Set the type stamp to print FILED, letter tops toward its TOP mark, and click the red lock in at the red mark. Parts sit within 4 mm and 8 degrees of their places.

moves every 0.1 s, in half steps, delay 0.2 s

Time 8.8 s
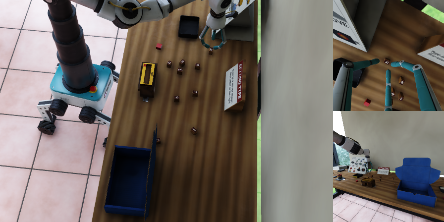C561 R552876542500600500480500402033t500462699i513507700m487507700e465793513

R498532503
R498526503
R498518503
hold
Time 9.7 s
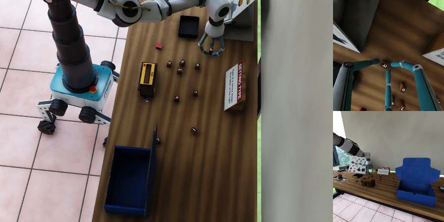C561 R552885541500600500480500402033t500462699i513507700m487507700e465795517

hold
Rt500503501
Rt500504500i498498499m502498499
Rt500506500i498497499m503497499
Rt500507499i497496499m503495499
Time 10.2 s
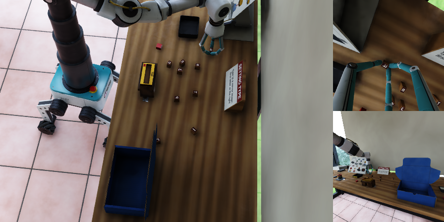C561 R552885541500600500480500402017t500472700i506504700m494504700e465795517

Rt500507498i497495498m503494498
Ri496494498m504494498
Rt500508496i496493497m504493497
hold
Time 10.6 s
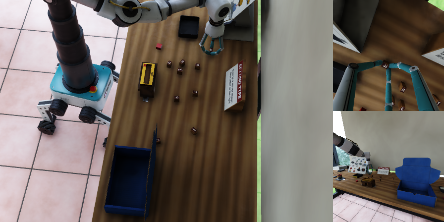C561 R552885541500600500480500402015t500473700i506504700m494504700e465795517

hold
hold
hold
R486480495500492500500
